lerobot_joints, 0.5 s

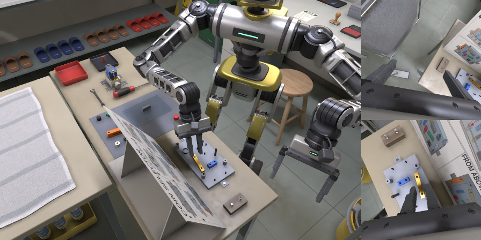R joints 65 22 -67 94 -119 81 16, 502 -10 74, 26 30 -92, 75 -66 0, 21. L joints 69 55 -52 97 -114 87 28, 552 300 181, 47 -5 -88, -11 -99 0, 110. Torso joints 365. Base. Camera 1008 202 803, -61 -33 -73, -47 88 0
{"right_j1.pos": 65.3, "right_j2.pos": 22.5, "right_j3.pos": -67.2, "right_j4.pos": 94.3, "right_j5.pos": -118.7, "right_j6.pos": 80.7, "right_j7.pos": 16.0, "right_grip.pos": 19, "left_j1.pos": 69.3, "left_j2.pos": 54.7, "left_j3.pos": -52.2, "left_j4.pos": 97.3, "left_j5.pos": -113.5, "left_j6.pos": 87.0, "left_j7.pos": 28.4, "left_grip.pos": 100, "t1.pos": 364.6, "forward.pos": 0.0, "left.pos": 0.0, "turn_left.pos": 0.0}

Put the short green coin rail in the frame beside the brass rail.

{"right_j1.pos": 63.5, "right_j2.pos": 30.6, "right_j3.pos": -65.0, "right_j4.pos": 105.1, "right_j5.pos": -124.3, "right_j6.pos": 86.6, "right_j7.pos": 37.4, "right_grip.pos": 24, "left_j1.pos": 69.3, "left_j2.pos": 54.7, "left_j3.pos": -52.2, "left_j4.pos": 97.3, "left_j5.pos": -113.5, "left_j6.pos": 87.0, "left_j7.pos": 28.4, "left_grip.pos": 100, "t1.pos": 364.6, "forward.pos": -0.1, "left.pos": 0.0, "turn_left.pos": 0.0}
